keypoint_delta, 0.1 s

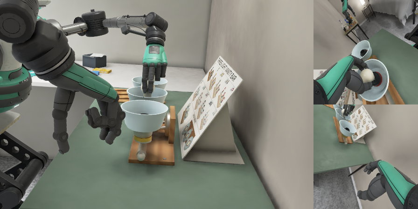R -100 225 506, 1 100 -1, 75 0 66, 62, tips 14 8 124, 23 85 125, 6 85 126, -10 40 66, -22 39 60. L -11 279 1064, 0 100 1, 1 -1 100, 34, tips 14 -22 124, 24 -71 125, 6 -70 125, -10 -43 56, -22 -42 51. Base. Camera 457, 2 30 95, 100 -6 0

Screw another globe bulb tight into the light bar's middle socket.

R499500500497500497504500503t500500500i500500500m500500500r500500499l501500500 L498499501517501478480500517t502485497i499510498m500510497r500500500l500500500 B500500500
